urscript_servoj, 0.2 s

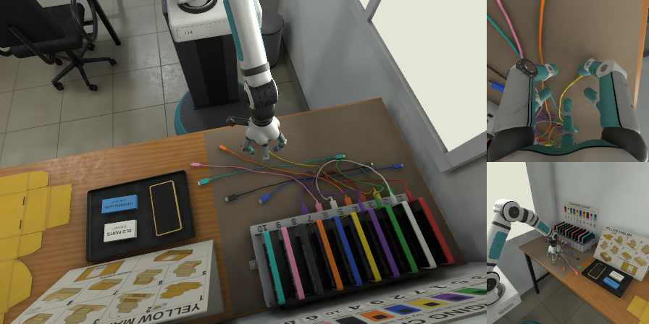R joints -12 35 105 4 34 -94, 601 127 855, 10 6 -99, -22 97 4, 61, tips 0 -39 147, 37 -12 146, 23 31 146, -23 31 147, -37 -12 146. Torso joints 654. Base. Camera 953 2 1599, -38 6 -92, 20 98 -2
servoj([-0.2116, 0.6078, 1.8286, 0.0714, 0.5903, -1.6369])
rq_move(156)
set_thumb([0.000, -0.039, 0.147])
set_index([0.037, -0.012, 0.146])
set_middle([0.023, 0.031, 0.146])
set_ring([-0.023, 0.031, 0.147])
set_little([-0.037, -0.012, 0.146])
set_torso([0.654])
set_base([0.000, 0.000, 0.0000])

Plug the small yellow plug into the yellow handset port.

servoj([-0.2215, 0.6073, 1.8330, 0.0703, 0.5873, -1.6266])
rq_move(157)
set_thumb([0.000, -0.038, 0.147])
set_index([0.037, -0.013, 0.147])
set_base([0.000, 0.000, -0.0001])
